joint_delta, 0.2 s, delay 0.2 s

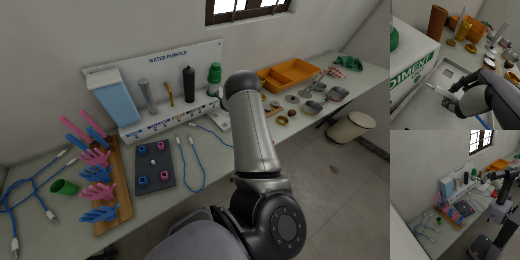R joints 116 24 -20 78 90 16 -22, 538 -505 41, 39 -1 -92, -4 -100 0, 2, tips 15 29 104, 17 50 105, 5 38 53, -8 36 47. Torso joints 808. Base. Head -29 53. Camera 116 -38 623, 53 -29 -80, -48 -87 0

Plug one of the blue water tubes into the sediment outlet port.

R491526561464616602391498t504519492i499482492m500500500r500500500 B500500500 E499500
